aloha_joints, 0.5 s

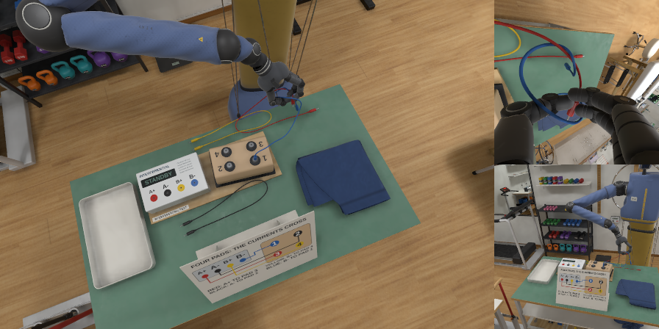R joints 75 45 -109 133 -30 -30 50, 518 28 188, 20 60 -77, -29 79 54, 0, tips 0 -15 159, 15 -4 156, -15 8 162. Torso joints 928. Base. Camera 1032 -166 1047, -30 0 -95, 9 100 -3
[1.312, 0.780, -1.909, 2.314, -0.515, -0.526, 0.875, 0.00, 0.000, -0.015, 0.159, 0.015, -0.004, 0.156, -0.015, 0.008, 0.162, 0.928, 0.000, 0.000, 0.000]

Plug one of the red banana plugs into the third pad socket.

[1.146, 0.992, -1.837, 2.251, -0.194, -0.272, 1.139, 0.00, 0.000, 0.002, 0.147, 0.015, -0.010, 0.152, -0.015, -0.010, 0.151, 0.927, 0.000, 0.000, 0.000]
